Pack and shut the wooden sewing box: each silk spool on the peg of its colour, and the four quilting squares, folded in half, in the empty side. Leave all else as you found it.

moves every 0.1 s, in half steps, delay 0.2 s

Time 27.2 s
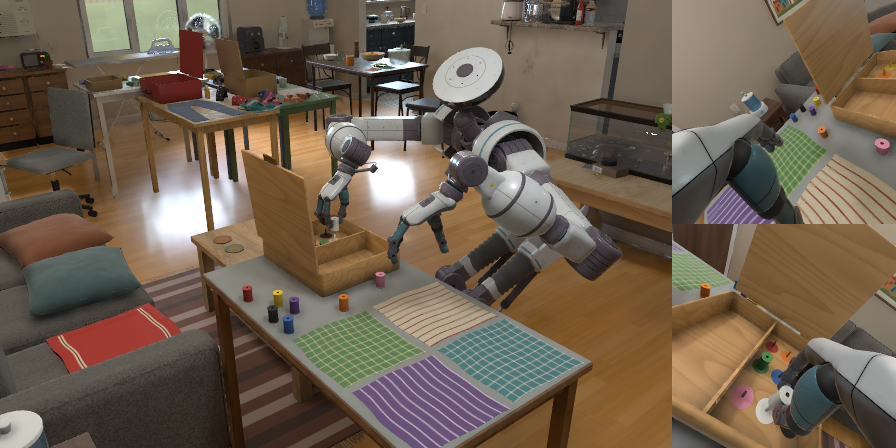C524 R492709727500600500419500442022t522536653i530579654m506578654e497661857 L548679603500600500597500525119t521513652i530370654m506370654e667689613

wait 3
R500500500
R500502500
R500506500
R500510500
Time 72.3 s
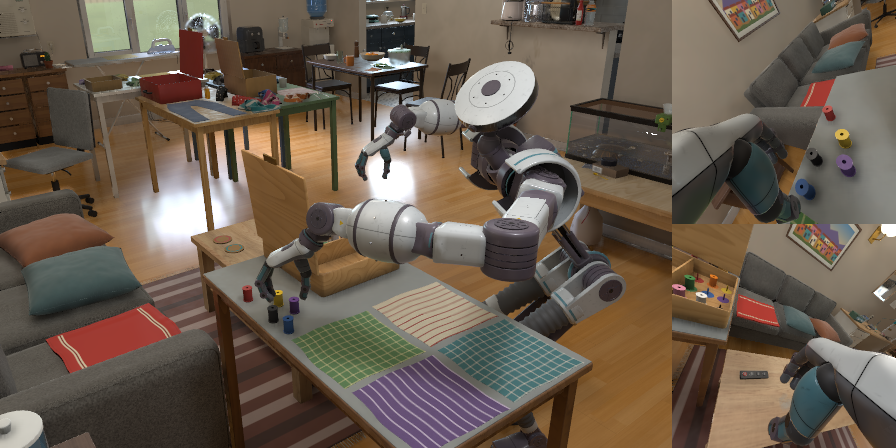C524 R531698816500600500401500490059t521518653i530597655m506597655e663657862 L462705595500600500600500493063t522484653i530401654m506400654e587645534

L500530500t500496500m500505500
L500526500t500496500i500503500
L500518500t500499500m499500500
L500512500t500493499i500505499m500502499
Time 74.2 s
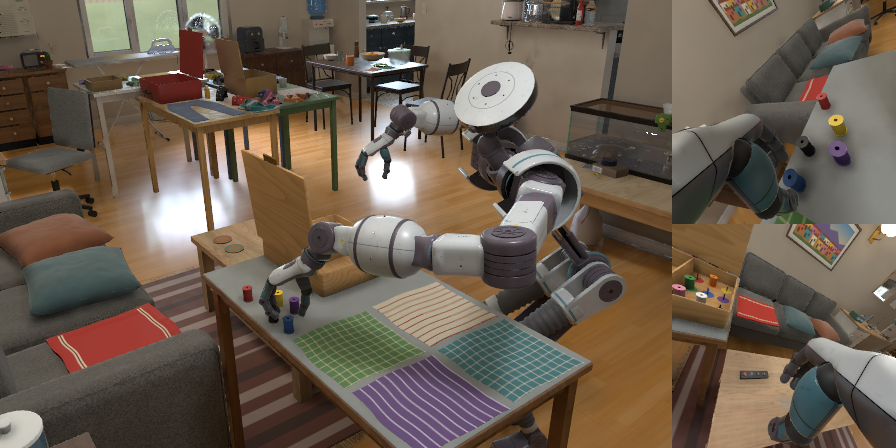C524 R531698816500600500401500490059t521518653i530597655m506597655e663658862 L463718594500600500600500493047t522476653i529408655m506408654e587650533

L501524502t500499500i500500501e497500502
L498514501m500501500
L500510500i500499500
hold
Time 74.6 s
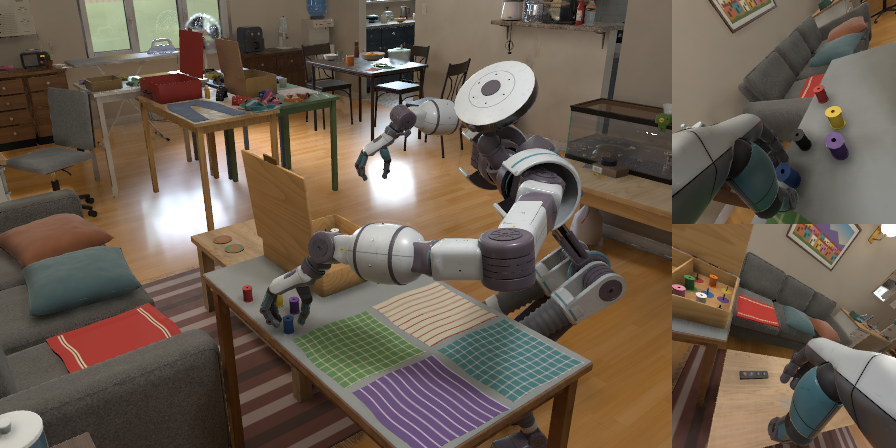C524 R531698816500600500400500490059t521518653i530597655m506597655e663657862 L462725594500600500600500493044t522474653i529410655m506409654e586651534

hold
hold
Lt500497500i500504500m500504500
Lt500493500i500507500m500507500
Lt500490500i500510500m500510500
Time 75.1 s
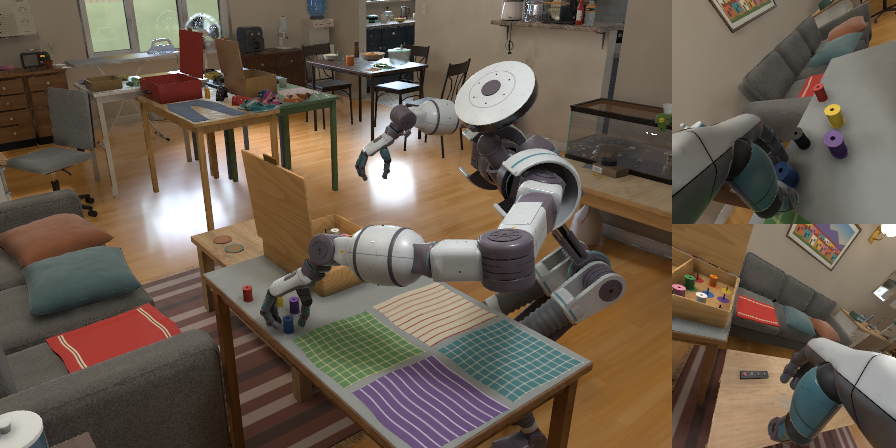C524 R531698816500600500401500490059t521518653i530597655m506597655e663657862 L462726594500600500600500493043t522474653i529411655m506410655e586652534

Lt500491500i500505500m500505500
Lt500497500i500505500m500505500
Lt500497500m500504500
Lt500500499m500501500
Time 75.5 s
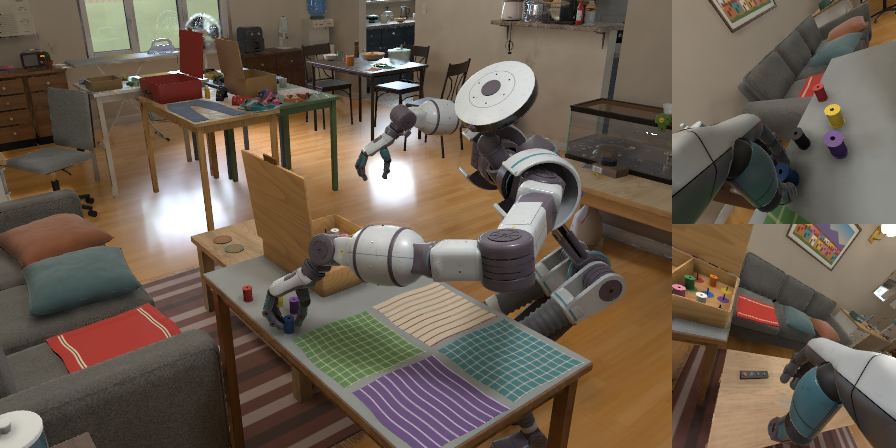C524 R531698816500600500401500490059t521518653i530597655m506597655e663657862 L462726594500600500600500493026t522464653i529419655m506418655e586652534

Lt500498499i500502499m500501499
Lt500497499i500503499m500501499
hold
Lm500501500
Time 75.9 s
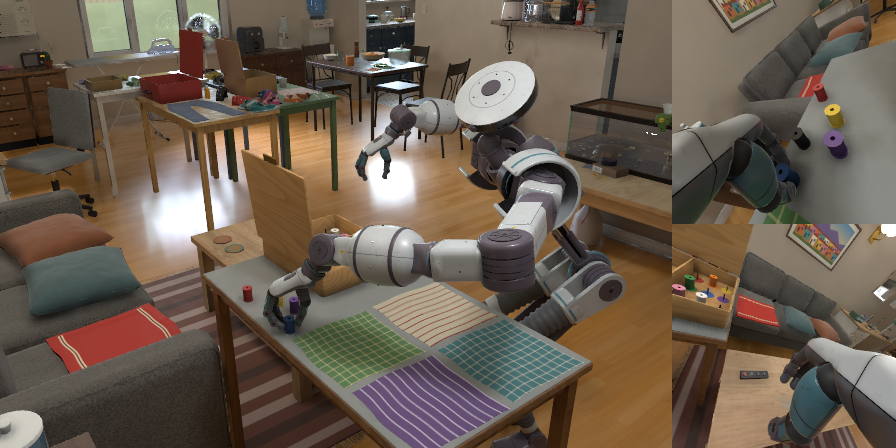C524 R531698816500600500401500490059t521518653i530597655m506597655e663657862 L462726594500600500600500493023t522464653i529421654m506421654e586652534

hold
hold
L500494500
L500484500
L500468500
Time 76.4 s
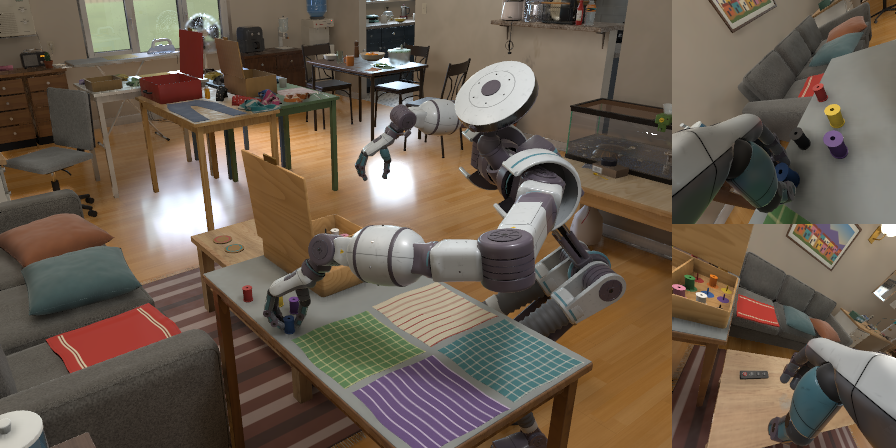C524 R531698816500600500401500490059t521518653i530597655m506597655e663657862 L462726594500600500600500493022t522464653i529421654m506422654e586652534

L500452500
L500438500
L503432501e504476500
L511432507e506476499
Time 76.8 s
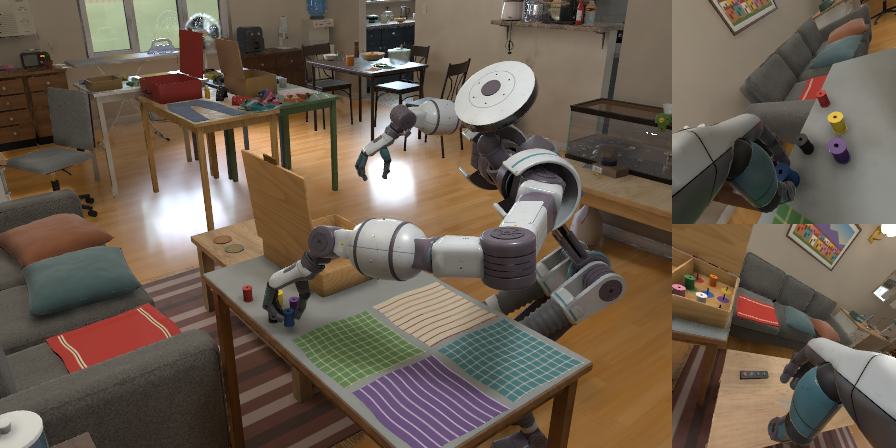C524 R531698816500600500401500490059t521518653i530597655m506597655e663657862 L462717594500600500600500493022t522464653i529421654m506422654e587649533

Re500500500 L526436517500502500500e516476495
L550454533499506498500
L570468547500508500500
L584490555501508497500
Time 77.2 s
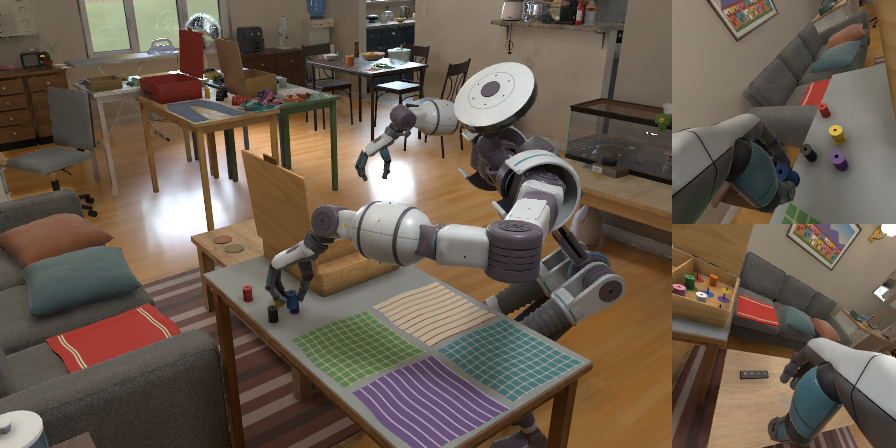C524 R531698816500600500401500490059t521518653i530597655m506597655e663657862 L467704598499600500600501491022t522464653i529421654m506422654e590645532

L584492555502508499500
L584492555502508499500e533498485
L584494555500508500500e531494493
L585490557499508498500
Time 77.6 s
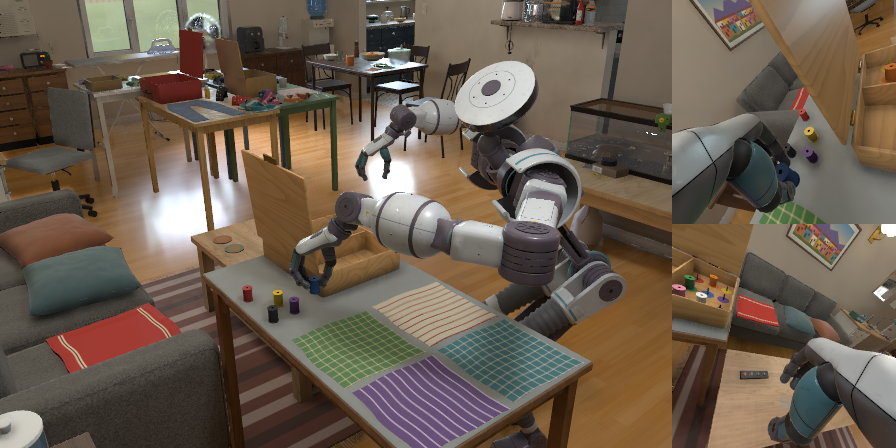C524 R531698816500600500401500490059t521518653i530597655m506597655e663657862 L482702607499600500599501486022t522464653i529421654m506422654e596646530

L585494557501508497500
L578490561502510499500
L572492567501508497500
L557492580501502497500e471482510
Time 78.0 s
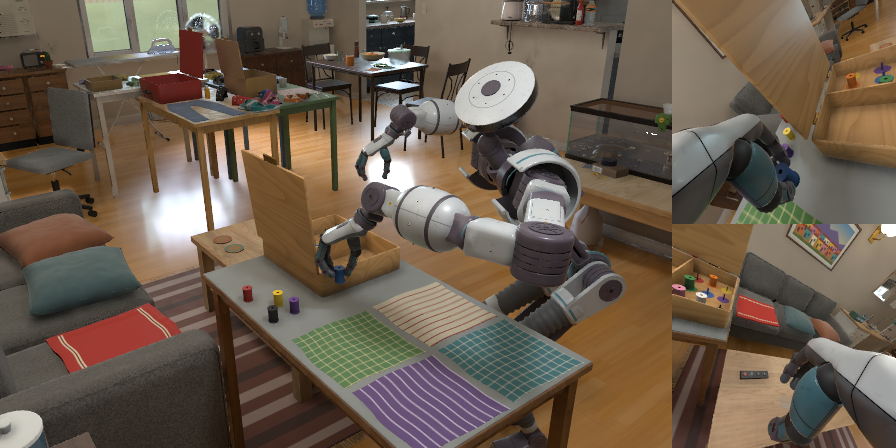C524 R531698816500600500401500490059t521518653i530597655m506597655e663657862 L499700619499600500598501481022t522464653i529421654m506422654e602646528

L536494593502492499500e438470525
L511496601500484500500
L490498601500476500500
L475500599502474499500e372466571
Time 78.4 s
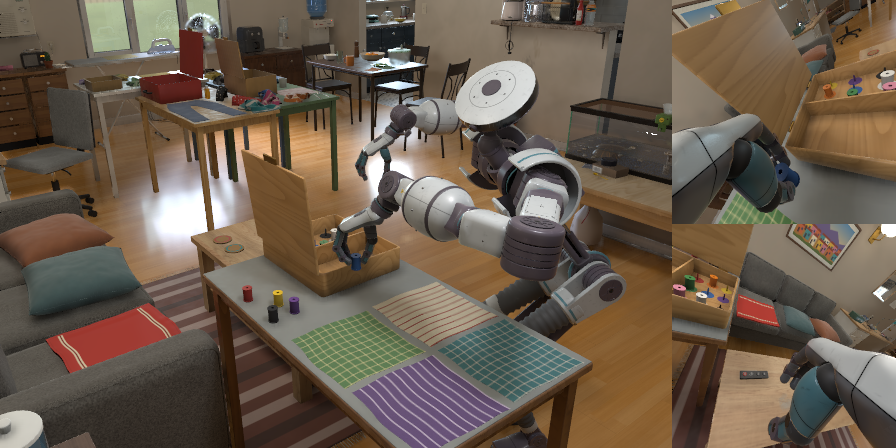C524 R531698816500600500400500490059t521518653i530597655m506597655e663657862 L510699635499600500598501482022t522464653i529421654m506422654e597643530

L467500598502474499500e372464583
L465498598500476500500e377464591
L465498598500476500500e382474600
L463500594500476500500e394478600
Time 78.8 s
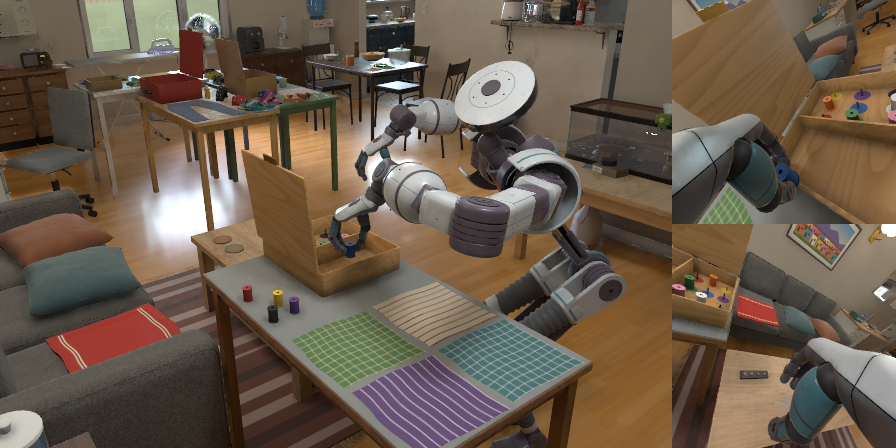C524 R531698816500600500400500490059t521518653i530597655m506597655e663657862 L504698655500600500600500500022t522464653i529421654m506422654e572636543

L460500593501474502500e401480607
L457502593499474503500e407484613
L457502593498472501500e413490616
L456502591500472500500e425488616
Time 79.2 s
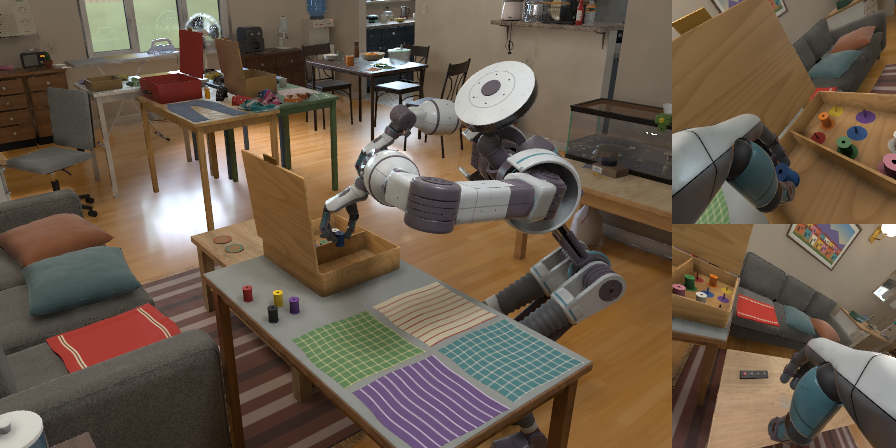C524 R531698816500600500400500490059t521518653i530597655m506597655e663657862 L497698674500600500598500518022t522464653i529421654m506422654e550631564

L453502590500472500500e433492619
L451498590501472502500e441498616
L452502589501472502500e448500617
L452502589501472502500
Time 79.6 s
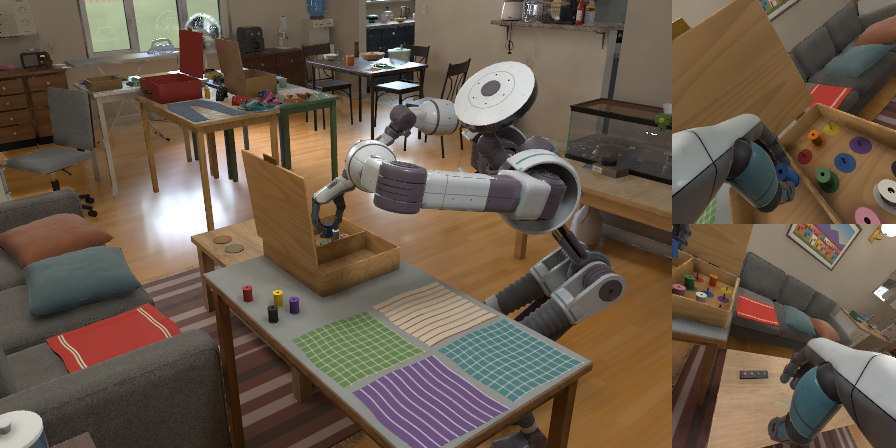C524 R531698816500600500400500490059t521518653i530597655m506597655e663658862 L486699695501600500592499540022t522464653i529421654m506422654e531629593

L455504585499474503500
L463520571499478503500
L474536550501484502500e480520568
L486546524
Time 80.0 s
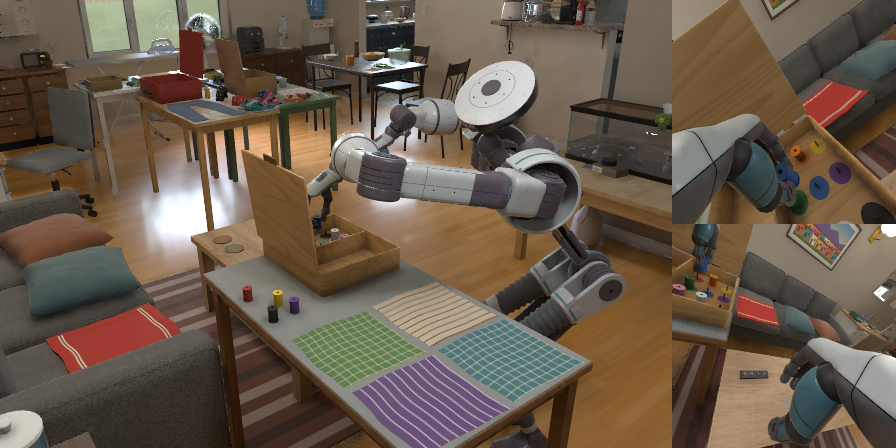C524 R531698816500600500400500490059t521518653i530597655m506597655e663657862 L477700710500600500584500554022t522464653i529421654m506422654e524630611

L495542508
L499532498
L499520498
L500508500
